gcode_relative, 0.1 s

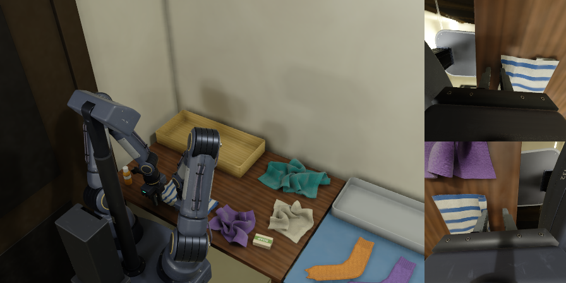R 297 -9 23, 5 -1 -100, -100 0 -5, 32. L 292 164 21, 5 1 -100, 100 0 5, 20. Base. Camera -607 -828 1376, 62 47 -63, 57 -82 -5

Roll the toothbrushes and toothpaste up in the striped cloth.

T1 G91 G1 X-0.9 Y0.7 Z4.6 A0.0 B0.5 C-0.2 S39.9
T2 G91 G1 X-0.8 Y-0.8 Z4.4 A0.0 B0.6 C0.0 S37.1
